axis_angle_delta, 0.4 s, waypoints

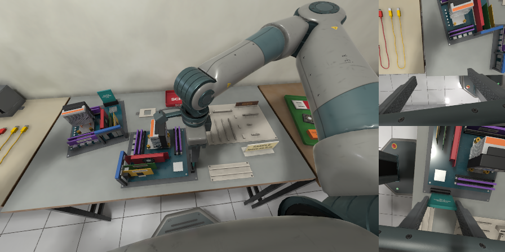R 365 -76 121, 0 -1 -100, 100 -10 0, 65. L 426 493 306, 0 0 -100, 3 -100 0, 128. Base. Head -12 52. Camera 128 -12 564, 61 -13 -79, -20 -98 0

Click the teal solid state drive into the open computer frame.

right position: -0.6 0.3 -0.9; rotation: 0.77 0.64 -0.01 0.4; gripper: 5.4
left position: 0.0 -0.1 0.0
base: 0.0 0.0 0.0
